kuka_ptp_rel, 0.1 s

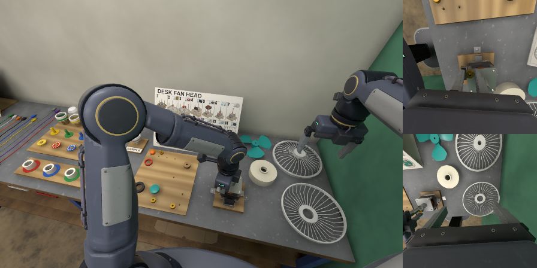R joints -18 17 -20 83 -14 80 1, 465 -281 284, 0 0 -100, -1 -100 0, 110. L joints -25 38 13 107 -31 53 139, 381 -4 112, 0 0 -100, 98 -18 0, 25. Torso joints 515. Base. Camera 52 15 711, 69 14 -71, 19 -98 0

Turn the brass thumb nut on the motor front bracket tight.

L: PTP_REL {A1 -0.07, A2 0.06, A3 -0.08, A4 -0.01, A5 -0.10, A6 -0.08, A7 0.13}
L: GRIP(0.0)
